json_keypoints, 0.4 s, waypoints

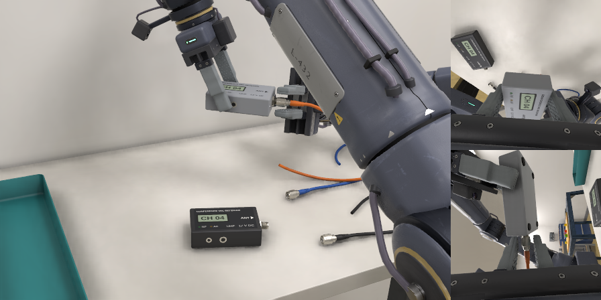R 529 103 962, -57 77 29, -24 19 -95, 24. L 581 175 967, -25 -33 -91, 79 -61 0, 65. Camera -168 535 1263, 82 -39 -43, -42 -91 2
{"right": {"points": [597.8, 10.7, 927.3, 534.5, 98.7, 983.3, 524.1, 106.9, 941.5]}, "left": {"points": [610.9, 215.0, 1076.3, 614.0, 149.4, 967.4, 547.2, 201.3, 967.0]}}

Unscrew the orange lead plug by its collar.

{"right": {"points": [597.8, 10.7, 927.4, 531.7, 101.0, 971.9, 527.0, 104.7, 952.8]}, "left": {"points": [610.4, 215.6, 1076.7, 609.4, 152.8, 967.9, 550.4, 198.6, 967.6]}}
